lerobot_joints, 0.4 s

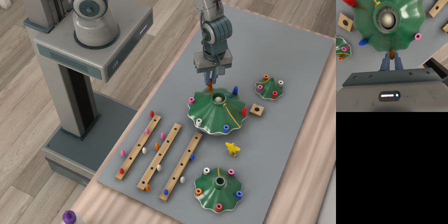R joints -30 34 -39 117 32 41 20, 505 -10 102, 0 0 -100, -76 -65 0, 12. Torso joints 574. Base. Camera 786 -859 1155, -27 52 -81, 89 46 0
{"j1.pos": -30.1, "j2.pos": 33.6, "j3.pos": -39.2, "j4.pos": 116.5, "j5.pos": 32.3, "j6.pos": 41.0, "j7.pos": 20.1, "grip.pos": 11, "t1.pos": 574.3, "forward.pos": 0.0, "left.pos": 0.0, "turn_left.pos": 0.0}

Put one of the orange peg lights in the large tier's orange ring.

{"j1.pos": -29.4, "j2.pos": 34.4, "j3.pos": -38.4, "j4.pos": 116.7, "j5.pos": 33.1, "j6.pos": 40.0, "j7.pos": 19.3, "grip.pos": 8, "t1.pos": 574.3, "forward.pos": 0.0, "left.pos": 0.0, "turn_left.pos": 0.0}
